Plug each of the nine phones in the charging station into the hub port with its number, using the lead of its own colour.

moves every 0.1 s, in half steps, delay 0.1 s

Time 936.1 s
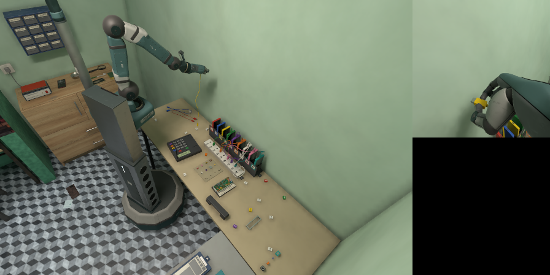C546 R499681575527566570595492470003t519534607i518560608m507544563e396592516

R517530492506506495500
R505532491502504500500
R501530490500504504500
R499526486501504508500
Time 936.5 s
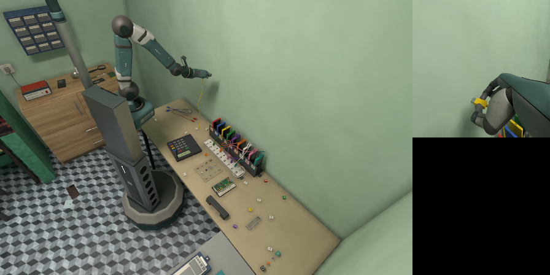C546 R502687574531563571594492466003t519534607i518560608m506545562e405593520

R498522482501506510500
R496522478499508512500
R495528474498508516500
R495534468498510518500
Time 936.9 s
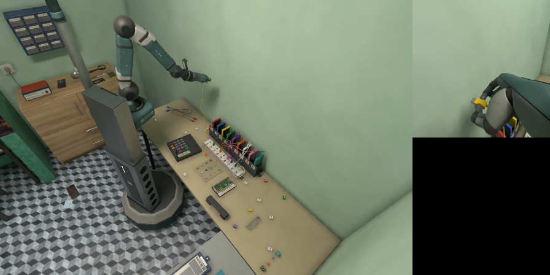C546 R501693570529565570592500461003t519534607i518560608m506545562e407593521

R494538462498512520500
R494542460496512521500
R494542460496512521500
R496542458496512521500
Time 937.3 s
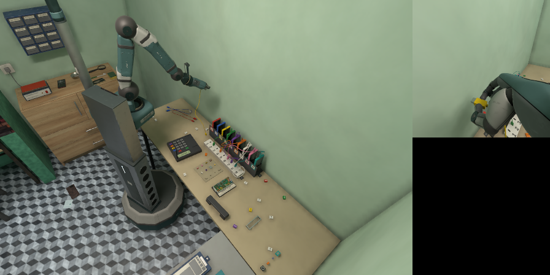C546 R499703561524571567587515453003t519534607i518560608m506545562e410594520

R495544456496514521500
R497548452494512517500
R502550443491508509500
R507554433486502501500
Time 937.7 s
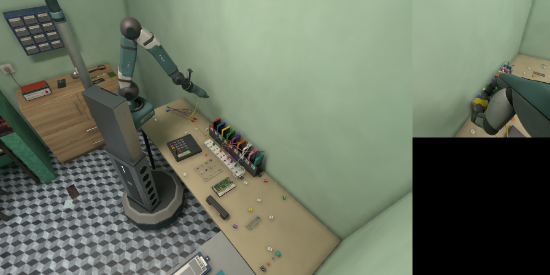C546 R498712552521575563581523446003t519534607i518560608m506545562e414595521

R512558426481498496500
R516560422477496492500
R516560420475494491500
R516560420473492491500
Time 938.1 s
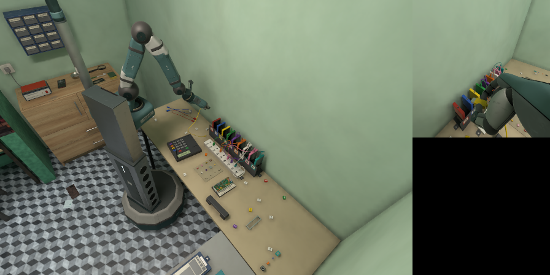C546 R501727535523584550583510445003t519534607i518560608m506545562e430600518

R518560422471490493500
R523556429466482498500
R526554437458472500500
R529550447454466503500
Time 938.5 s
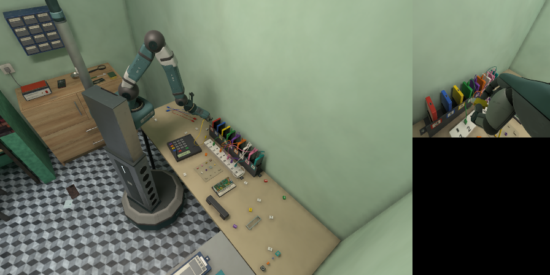C546 R505738521520592533589497454003t519534607i518560608m506545562e441607514

R529548453454462505500
R527546455454462507500
R527546455456460507500
R527546455456460507500
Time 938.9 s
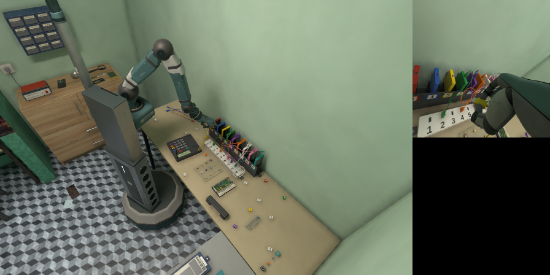C546 R511749509510599505598491484003t519534607i518560608m506545562e450615510

R528546457456458507500
R528546459456458507500
R528548463456456503500
R529550469455458493500
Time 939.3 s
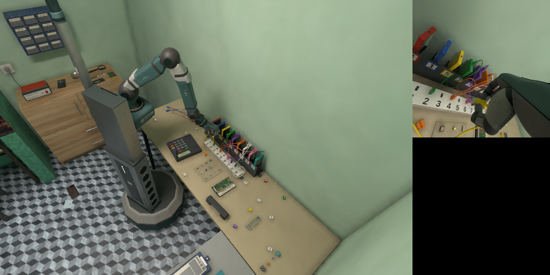C546 R517760499508597476598496518003t519534607i518560608m506545562e458623507

R529550473454458485500
R530552477454460479500
R530552481453464477500
R533556487454468479500
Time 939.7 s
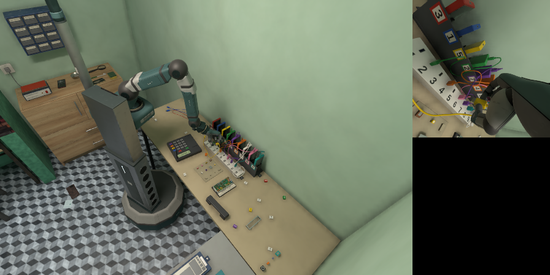C546 R524771493530581450587498549003t519534607i518560608m506545562e467637504

R538560494458472480500
R541560510474480487500
R541558522489488495500
R533552523
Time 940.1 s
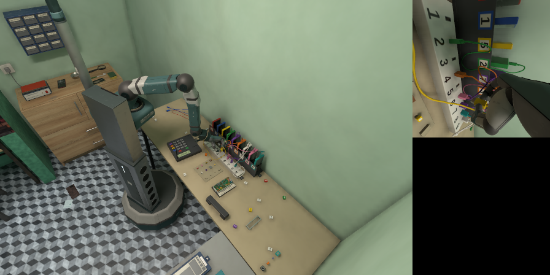C546 R533783492548563439577502564003t519534607i518560608m506545562e475657504

R520548518500496500500t502525482i505477484
R514540515
R509532511
R505520508
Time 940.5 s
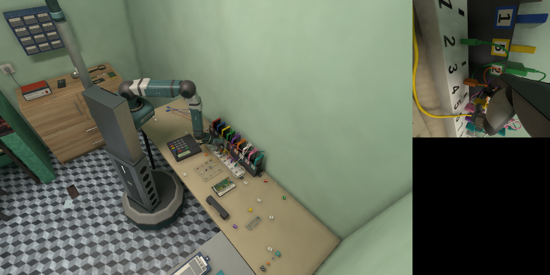C546 R538793495550563440575502566003t519534607i518560608m506545562e477668507

R503510506500500500500
hold
hold
hold
